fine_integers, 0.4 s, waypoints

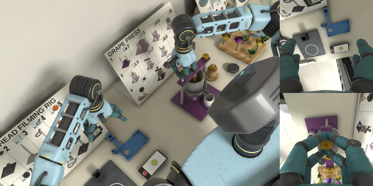R 432 -99 243, -1 -1 -100, 98 18 -1, 0, tips 20 -1 129, 19 5 130, -19 2 129, -19 -5 131. L 401 256 253, 0 0 -100, 0 -100 0, 112, tips 19 66 131, 19 -66 131, -19 -66 131, -19 66 131. Base. Camera -52 271 1014, 53 -20 -82, -51 -85 -13
43230,-9928,24328,20162,24090,-134,0,1965,-111,12916,1857,509,13043,-1857,152,12903,-1857,-482,13059,40103,25590,25286,31410,-2,-43,11170,1856,6610,13104,1857,-6608,13104,-1857,-6608,13104,-1857,6613,13102,0,0,0

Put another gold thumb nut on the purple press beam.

43358,-9861,23179,19493,24570,-44,0,1899,1018,12280,1857,-1565,11793,-1857,-1523,11785,-1857,1525,11787,40073,25523,25329,31406,1,-42,11170,1856,6610,13104,1857,-6608,13104,-1857,-6608,13104,-1857,6613,13102,10,-6,-1
